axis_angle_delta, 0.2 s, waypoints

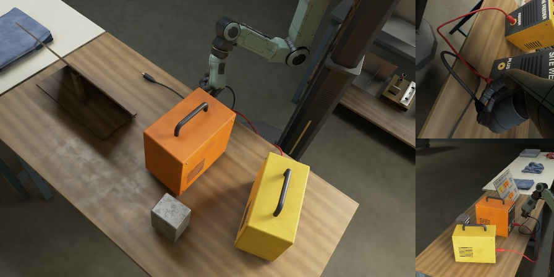R 332 271 119, 55 12 -83, -69 63 -36, 14, tips 20 48 148, 31 83 150, 8 80 149, -14 52 67. Base. Camera 49 1135 1118, 14 -55 -83, -91 -40 12

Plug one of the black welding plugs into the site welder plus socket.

position: -3.1 0.9 0.8; rotation: -0.39 -0.24 0.89 8.5; gripper: 0.0; thumb: 0.4 2.6 -1.1; index: -0.2 -1.5 -0.4; middle: 0.0 -1.1 -0.4; ring: 0.0 0.0 0.0
base: 0.0 0.0 0.0
